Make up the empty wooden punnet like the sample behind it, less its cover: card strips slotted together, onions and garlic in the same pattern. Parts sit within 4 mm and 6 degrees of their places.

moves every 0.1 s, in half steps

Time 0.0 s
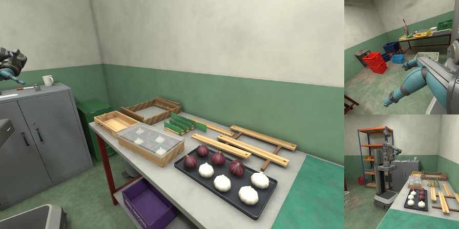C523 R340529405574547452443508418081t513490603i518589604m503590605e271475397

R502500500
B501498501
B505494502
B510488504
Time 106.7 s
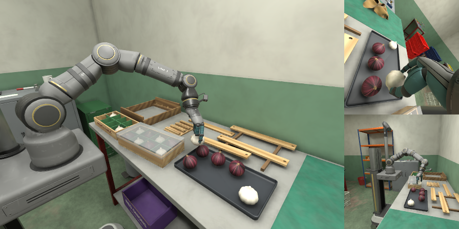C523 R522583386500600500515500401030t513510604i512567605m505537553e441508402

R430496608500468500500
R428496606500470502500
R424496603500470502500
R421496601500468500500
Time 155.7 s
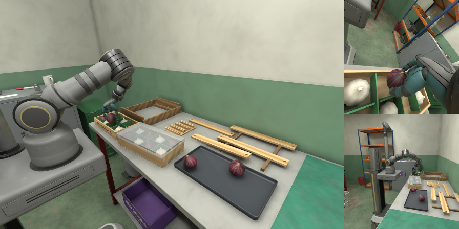C523 R411589461500600500400500502032t513510604i513571606m505538553e453514392

R502524498t500510499i500490499
R502534498t500508499i500492499
R502536498502500498500t500507500i500493500
R502538500t500506500i500494500
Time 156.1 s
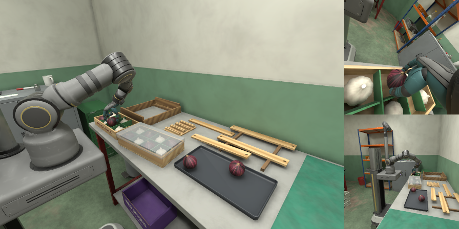C523 R411594461500600500400500502033t513509604i512572605m505538553e454516393

R502538498m500500501
R500532500t500505500i500495500
R500528498i501495500m500499502
R500520498
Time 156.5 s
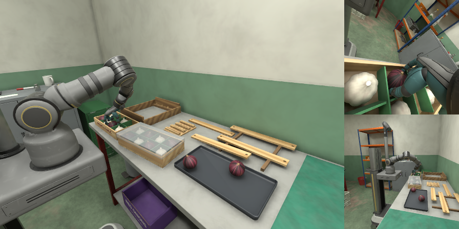C523 R411601460501600501400501502033t513509605i513572605m505537555e454519395

R502514500m500500502
hold
Rt500504500i500497500m500500501
R500502498t500501500i500499500m500500499
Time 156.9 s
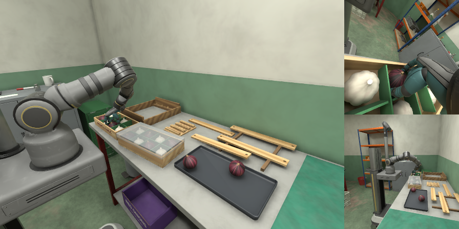C523 R411602461501600501400501502033t513509605i513572605m505537556e454520395

Rt500499500i500501500
Rt500499500i500501500
Rt500498500i500502500
Ri500502500
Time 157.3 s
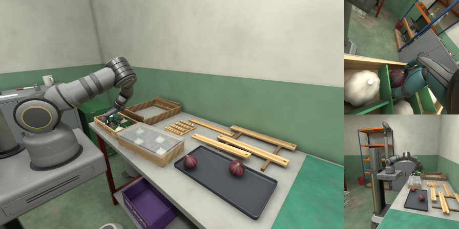C523 R411603461501600501400501502035t513507605i513573605m505537555e454520395

Ri500502500
Ri500502500
Ri500502500
R500496498
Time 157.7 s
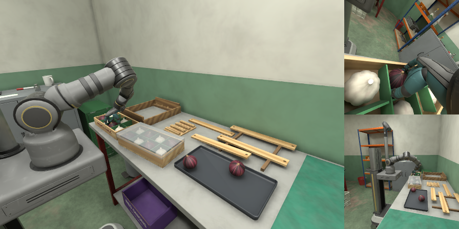C523 R411603461501600501400501502037t513506605i512574605m505537555e454520395

R500494498i500502500
R500490498i501502500
R500486500i501502500
R500482500
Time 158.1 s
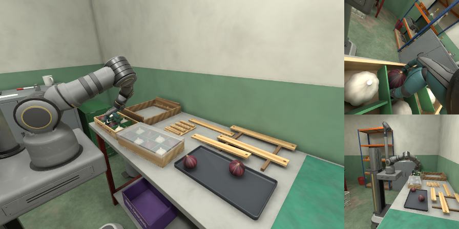C523 R411601461501600501400501502037t513506605i513575606m505537555e454519395

R500476500
R502464498t500499500m500499501
R505452497t500496500i500502500m500499504
R522442487498508500500t500496500m500500505
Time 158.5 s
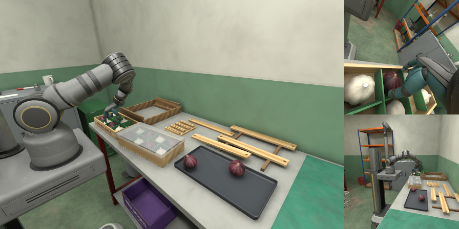C523 R412594460501600501400501502040t513504605i513577605m505536557e454516393

R544438477500518500500m500500505
R573452461500530502500e521468422
R591472450500538502500t500499500m500500502
R603490442500542502500
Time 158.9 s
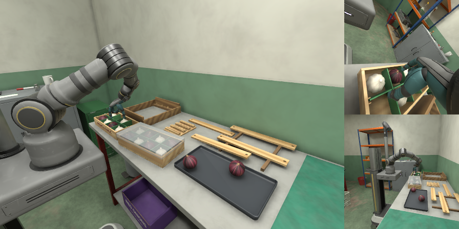C523 R425587453501600501402500521043t513502605i513578605m505536561e456510381

R605498438500544500500m500500501
R606500434498544500500
R606500432498544500500
R605500430500544500500
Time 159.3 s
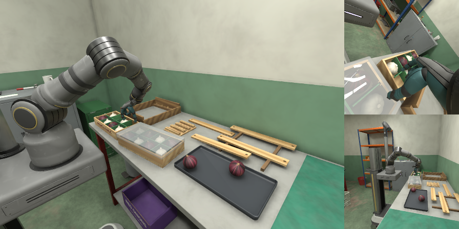C523 R443587442501600500412500547043t513501605i513578605m505536562e457506364

R603502430500544500500
R601502425500544500500
R601502425500544500500
R602500421500544500500
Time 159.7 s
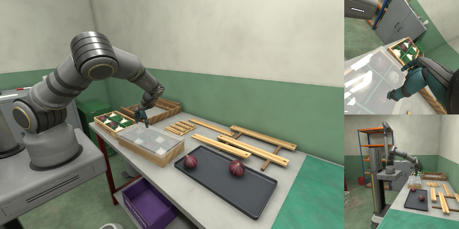C523 R462587428501600501428500570043t513501605i513578605m505536562e455505350

R600500421498544500500
R598502419498544500500
R595502416498544500500
R593500414500544500500
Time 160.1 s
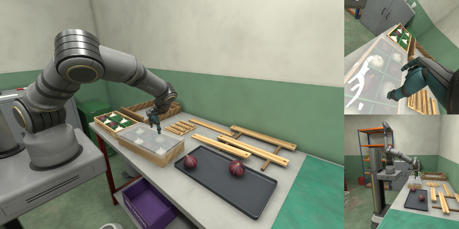C523 R477587416500600500447500585043t513501605i513578605m505536562e452504340

R591500412500544500500
R592502410500544500500
R590502409500544500500
R586502409500546500500
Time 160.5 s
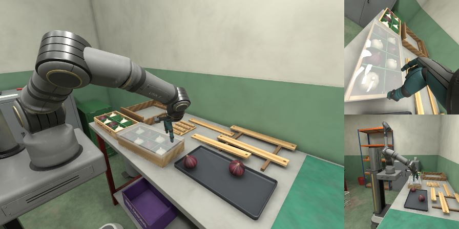C523 R496588397500600500476500597043t513501605i513578605m505536562e449505332

R582504408500544500500e489516468
R577506411500542500500e492518472
R568510418498538500500e498520477
R556518432498532500500e501518484
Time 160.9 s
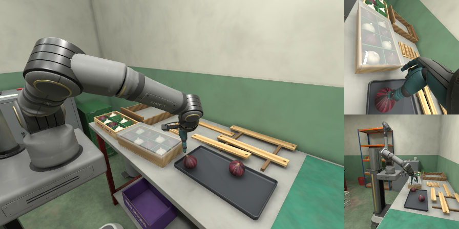C523 R509589382500600500501500600043t513501605i513578605m505536562e447509327

R541524448498524500500
R526528468500514500500
R512524486
R505516497
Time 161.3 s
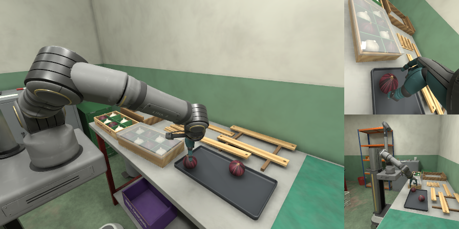C523 R513594376499600500510500600043t513501605i513578605m505536562e448512326

hold
R500502502
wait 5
R500500502
hold
hold
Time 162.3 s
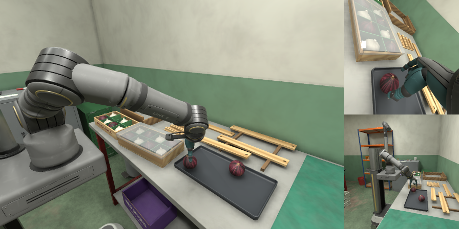C523 R513594376500600500510500600043t513501605i513578605m505536562e448512326

R500512502496502499500
R498526502494502499500
R497536504
R498538502
